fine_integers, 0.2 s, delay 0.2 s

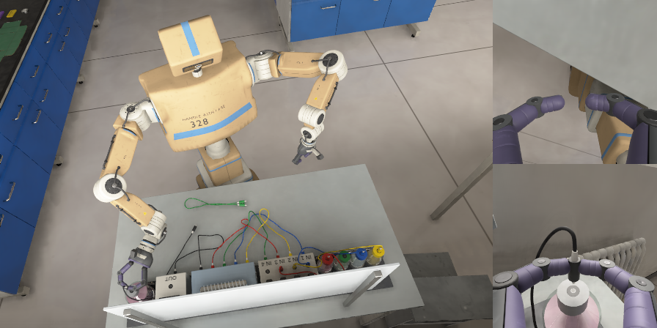R 523 -562 191, 67 -73 -14, -74 -67 1, 6, tips 0 -12 129, 0 10 129. L 337 294 172, -13 -3 -99, 24 -97 0, 21, tips 0 19 130, 0 -19 131. Base. Camera 969 -184 1312, -53 18 -83, 44 89 -9
52277,-56240,19064,18642,-8167,16189,589,0,-1211,12892,0,1038,12918,33684,29396,17182,30948,3751,-2067,2143,0,1941,13015,0,-1862,13062,0,0,0

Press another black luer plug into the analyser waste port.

52333,-56229,18828,18704,-8234,16158,0,0,598,11650,0,-1682,10863,33722,29404,17154,30942,3751,-2106,2158,0,1956,13026,0,-1887,13075,-13,-20,0
